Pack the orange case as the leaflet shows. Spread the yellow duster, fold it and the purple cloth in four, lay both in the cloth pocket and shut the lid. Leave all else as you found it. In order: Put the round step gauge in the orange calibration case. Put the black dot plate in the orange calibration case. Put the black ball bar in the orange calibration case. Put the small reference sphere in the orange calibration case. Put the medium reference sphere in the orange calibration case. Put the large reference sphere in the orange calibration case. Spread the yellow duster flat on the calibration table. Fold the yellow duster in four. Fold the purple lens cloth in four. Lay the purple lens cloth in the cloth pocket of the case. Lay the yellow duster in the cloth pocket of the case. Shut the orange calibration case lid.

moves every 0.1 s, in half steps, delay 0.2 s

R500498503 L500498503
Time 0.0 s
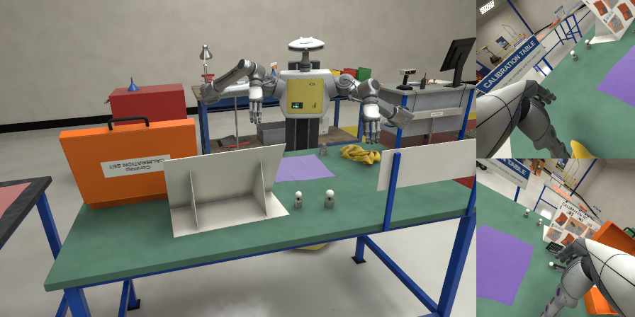C522 R521597624500600500487500401104t509490633i525612635m507613635r489613631e457578695 L643618593500600500513500599104t509510633i525388635m507387635r489387631e711615656

hold
Lr499511501
L501498501r499545493
Li501500500r500563468
Lr501553444
Lr502524450
Lr501505473
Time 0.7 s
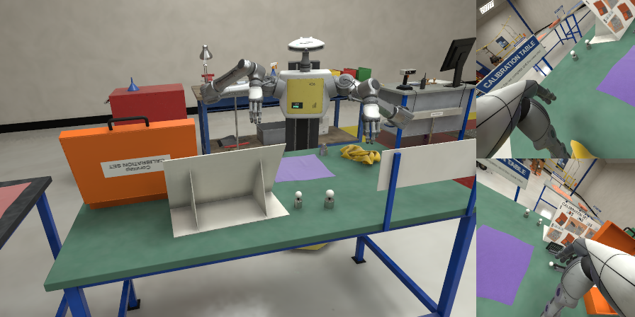C522 R521597624500600500487500401104t509490633i525612635m507613635r489613631e456578695 L643618593500600500514500599104t509510633i525388635m507387635r487444612e711614656

Lr500500492
Lr500500497
hold
Rr500489501
Rr499455493
Ri501500500r499437468
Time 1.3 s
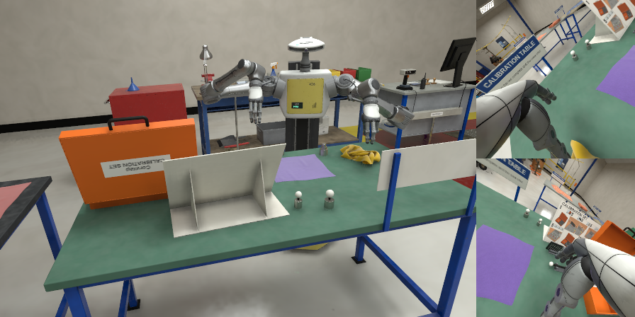C522 R521597624500600500487500401104t509490633i525612635m507613635r489613631e456578695 L643618593500600500514500599104t509510633i526388635m507387635r489457571e711614656

R501498501r500447443
Rr501476450
hold
Rr501500492
Rt500502501i500499500 Lt500498501i500501500
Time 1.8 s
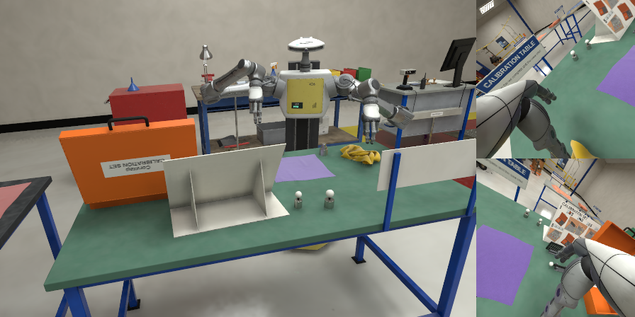C522 R521597624500600500487500401104t509490633i526612635m507613635r489543574e457578695 L643618593500600500514500599104t509510633i526388635m507387635r489457571e711614656

R513500496t501506501i500496501m500496500 L516498507500496500500t501494501i500504501m500504500e518486507
R531504483t501509501i500493500m500493500 L538496513500490500500t501491501i500507501m500507500e542470520
R558508467t502510500i500491500m500490500 L571494520500480500500t502490500i500510500m500510500e555474535
R579510455t501507500i500490500m500489500 L596492525500474500500t501493500i500511500m500511500e572462552
R590512446i500490500m500489500 L610492528500470500500i500509499m500511500e582454565
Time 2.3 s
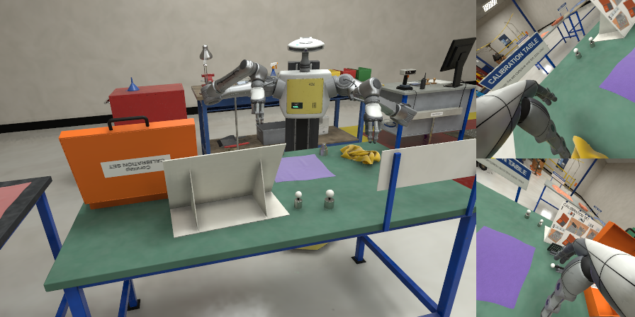C522 R526598620500600500487500401090t510499635i526604636m506606635r489543572e461579688 L650617595500600500506500600090t510501635i526396636m506394635r489457571e719610660

R595514445t501502499i500489500m500489500 L616492531500468500500t500498499i500503500m500505500e577458570
R595514445t501506500i500489500m500489500 L615492532500466500500i500503500m500504500
R593514443t501509500i500490500m500489500 L613490534500466500500t501496500
R593516443t502510500i500495500m500495500 L613490531500468500500
R593516443t502510500i500496500m500496500e587510438 L613490531501468499500t501497500
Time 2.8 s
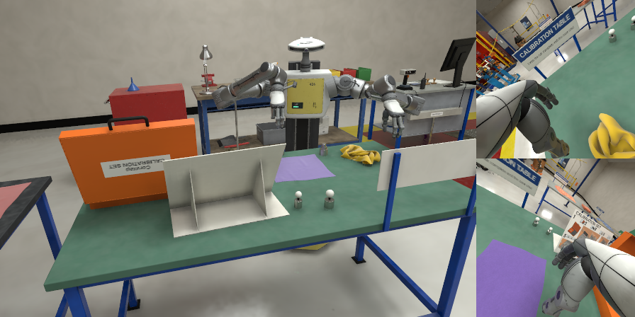C522 R550602606500600501486501401064t511507634i526587636m506588635r489543572e480580668 L679615602500600499478500598075t511496634i526405636m506405635r489457571e737601679

R593514443t500502500i500497500m500498500 L615490532501466499500t500498500i500502500m500502500
R595514442t500510499i499492499m500492498r500500497 L615490532501466499500t500493500i500505500m500504500r500500498
R593514443t500501500i500500499m500499500r500500499 L615490532501468499500t500499500i500501500m501500500r501500500
R592514445t500503500i500501500m500499500e596504460 L612492532501468499500t500501500i500498500m500498500r500500501
R593514443t500499500i501504500m500503501r500500502 L612492532500466497500
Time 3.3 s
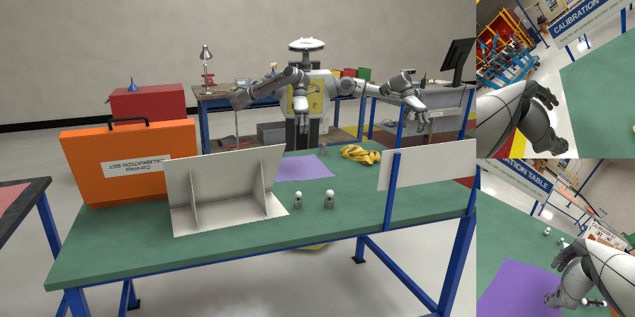C522 R572606592500600501487501401046t513518634i525580635m506581634r489543570e498580656 L705614609499600500454500589066t512490634i526408636m506408635r489457570e746596695

R592516442r500500501 L609492529500468497500
R590516443i500501500 L592494527501472499500
R586514445 L571494522501478499500e507500527
R573510455 L542496514500486497500e506488517
R554508466 L518496507
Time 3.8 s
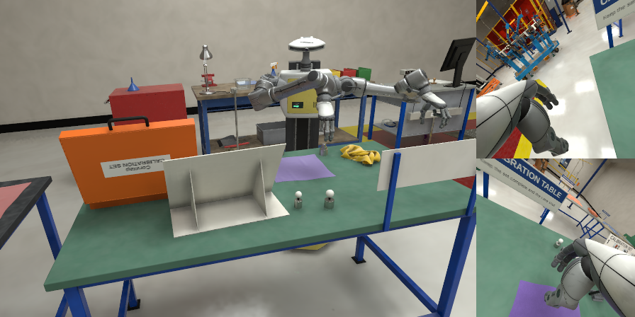C522 R599611576499600502487502401049t513518634i526584635m506583635r489543571e529578646 L733612616499600500431499573070t512492634i526406636m506405635r489457572e751595711

R528504480
R510500493
hold
hold
hold
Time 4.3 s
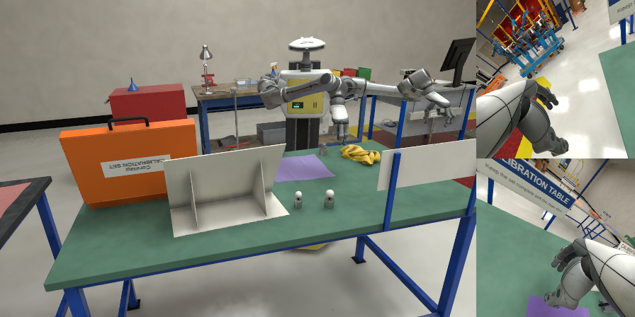C522 R607612571500600501487501401049t513518634i526584635m506583635r489543571e538577646 L735612617500600500430500571071t512492634i526406636m506405635r489457572e752593712

hold
R497498503
R496496504 L497496506
hold
hold
hold
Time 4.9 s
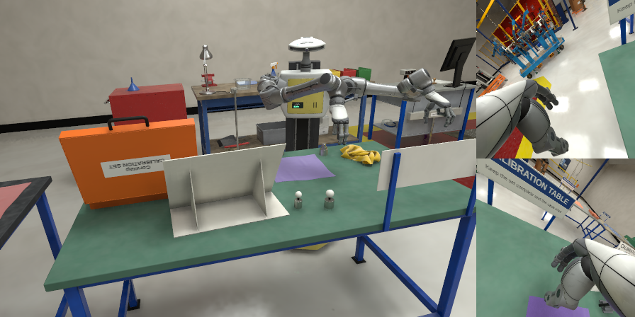C522 R606612571500600500487500401049t513518634i526584635m506583635r489543571e538577646 L735612617500600500429500571071t512492634i526406636m506405635r489457572e752593712

hold
B500498500
B501494502
B502487504
B503480506
B504473508
B506467510
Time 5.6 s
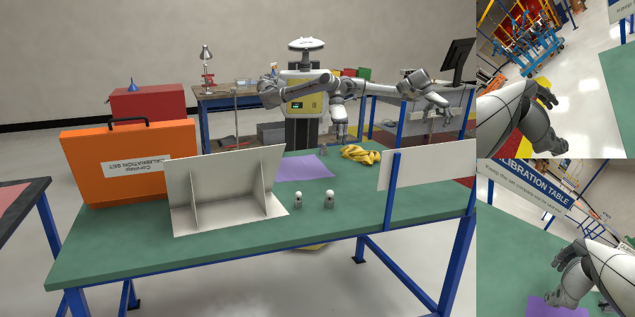C522 R605612571500600500487500401049t513518634i526584635m506583635r489543571e534577645 L733612618500600500429500570071t512492634i526406636m506405635r489457572e747593714

B507460511
B508454513
B509449515
B510444516
B510440517
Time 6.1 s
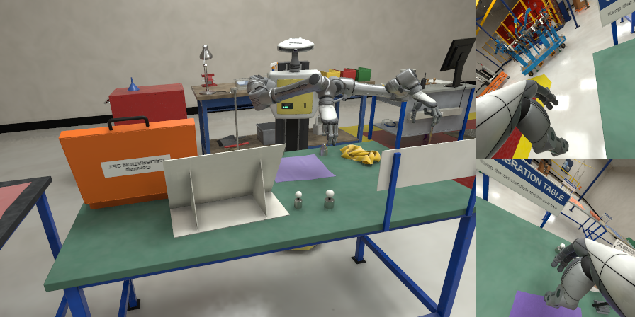C522 R592612571500600500491500400049t513518634i526584635m506583635r489543571e518577641 L719612623500600500426500568071t512492634i526406636m506405635r489457572e728593719

B511436519
B512432520
B512428521
B512426521
B513425522
